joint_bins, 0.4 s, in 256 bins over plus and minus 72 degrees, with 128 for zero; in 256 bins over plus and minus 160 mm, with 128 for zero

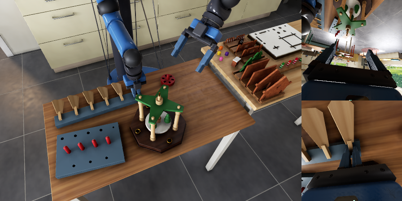R joints 25 -6 92 0 -87 1, 365 -347 761, -1 0 -100, 44 90 0, 11. L joints -35 57 39 38 -74 -63, 592 -310 1075, -6 -69 -72, 100 -9 0, 94. Torso joints 743. Base. Camera 836 -761 1512, -41 45 -79, 75 66 -1

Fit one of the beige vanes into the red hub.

128 128 130 128 126 128 0 128 128 128 128 128 128 255 128 128 128 128
